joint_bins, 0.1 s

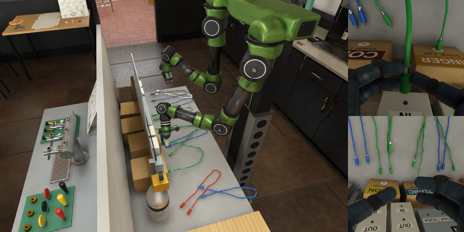R joints 37 -10 134 -18 -99 -145, 317 -420 351, 0 17 -98, -20 96 17, 23, tips 0 -21 130, 12 19 131, -12 20 131. L joints -40 8 85 -36 -113 -58, 437 7 191, 9 -1 -100, 3 100 0, 7, tips 0 13 127, 12 -10 130, -12 -13 130. Torso joints 816. Base. Camera 590 912 1229, -17 -73 -66, -97 25 -2

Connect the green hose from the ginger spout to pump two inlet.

128 128 128 128 128 128 47 128 128 128 128 128 128 128 128 128 128 128 128 128 128 128 0 128 128 128 128 128 128 128 128 128 128 128 128 128
